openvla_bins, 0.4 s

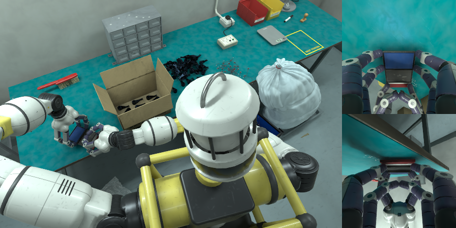R -484 146 1328, -76 5 64, -37 79 -49, 75, tips 29 -51 234, 29 50 235, -29 12 224, -29 -12 224. L -592 120 1368, 1 54 84, 37 -79 50, 103, tips 29 64 234, 29 -65 234, -29 -64 234, -29 64 234. Camera 1252, -1 -54 -84

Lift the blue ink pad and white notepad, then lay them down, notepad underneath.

127 131 132 126 132 124 76 128 128 128 128 128 128 128 128 128 128 128 128 128 130 131 128 128 128 112 128 128 128 128 128 128 128 128 128 128 128 128
